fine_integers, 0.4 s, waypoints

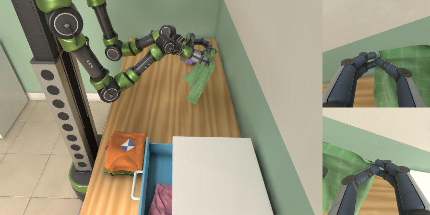R 659 -12 1099, 92 -20 -34, -4 -91 41, 0, tips 0 -2 140, 12 5 145, -12 3 143. L 679 125 1097, 98 10 -20, 1 -91 -41, 0, tips 0 4 141, 12 -8 145, -12 -6 144. Base. Camera 472 -1086 1765, -3 74 -67, 100 3 -1
65850,-1227,109882,22938,2747,15283,0,0,-176,14041,1151,546,14521,-1152,254,14316,67887,12532,109680,-21697,3621,-17390,0,0,450,14148,1151,-816,14516,-1151,-635,14436,0,0,0

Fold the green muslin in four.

56736,-1428,100702,23140,2857,15256,0,0,935,13417,1152,-751,13892,-1151,-703,13869,58662,12476,100477,-22107,3897,-17108,0,0,-831,13418,1152,677,13793,-1152,527,13842,17,1,0
